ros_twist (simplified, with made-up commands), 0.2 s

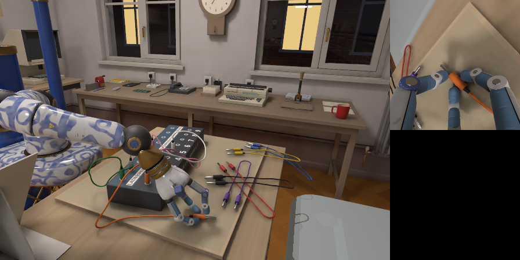R 725 -21 30, 57 24 -79, -73 -31 -61, 25, tips 0 -21 147, 18 8 146, -18 8 146. Base. Camera 983 -508 478, -45 81 -36, 87 49 1

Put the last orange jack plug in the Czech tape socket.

twist: {linear: {x: 0.000, y: 0.000, z: 0.000}, angular: {x: 0.00, y: 0.00, z: 0.00}}
gripper: {position: 0.011}
thumb: {thumb_x: 0.000, thumb_y: 0.000, thumb_z: 0.000}
index: {index_x: -0.061, index_y: -0.036, index_z: -0.014}
middle: {middle_x: 0.065, middle_y: -0.039, middle_z: -0.016}
cmd_vel: {linear: {x: 0.000, y: 0.000}, angular: {z: 0.00}}
